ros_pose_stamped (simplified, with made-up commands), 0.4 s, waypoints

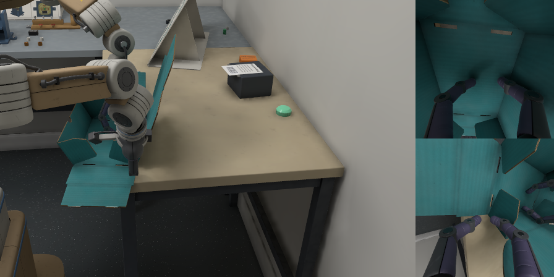R 498 -142 41, 1 51 -86, 2 86 51, 16, tips 0 -15 146, 0 18 148. L 478 36 18, -1 -17 -98, 100 -2 -1, 39, tips 0 32 145, 0 -24 145. Base. Camera 479 -1021 636, 18 84 -52, 98 -18 5
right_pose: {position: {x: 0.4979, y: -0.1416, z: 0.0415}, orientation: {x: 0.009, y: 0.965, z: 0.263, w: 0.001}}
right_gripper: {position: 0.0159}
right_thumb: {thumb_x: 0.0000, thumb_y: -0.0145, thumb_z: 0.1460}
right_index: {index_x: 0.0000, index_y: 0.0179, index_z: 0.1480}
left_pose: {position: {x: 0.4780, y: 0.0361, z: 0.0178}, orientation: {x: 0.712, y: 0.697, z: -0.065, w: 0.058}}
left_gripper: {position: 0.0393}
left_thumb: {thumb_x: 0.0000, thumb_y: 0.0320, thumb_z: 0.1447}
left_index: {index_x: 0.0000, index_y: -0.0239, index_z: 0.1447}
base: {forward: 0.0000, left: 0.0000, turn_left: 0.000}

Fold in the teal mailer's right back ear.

right_pose: {position: {x: 0.4958, y: -0.1366, z: 0.0425}, orientation: {x: 0.007, y: 0.966, z: 0.259, w: -0.001}}
right_gripper: {position: 0.0170}
right_thumb: {thumb_x: 0.0000, thumb_y: -0.0147, thumb_z: 0.1460}
right_index: {index_x: 0.0000, index_y: 0.0186, index_z: 0.1476}
left_pose: {position: {x: 0.4724, y: 0.0363, z: 0.0091}, orientation: {x: 0.713, y: 0.695, z: -0.076, w: 0.047}}
left_gripper: {position: 0.0511}
left_thumb: {thumb_x: 0.0000, thumb_y: 0.0344, thumb_z: 0.1464}
left_index: {index_x: 0.0000, index_y: -0.0329, index_z: 0.1470}
base: {forward: 0.0001, left: -0.0001, turn_left: 0.000}
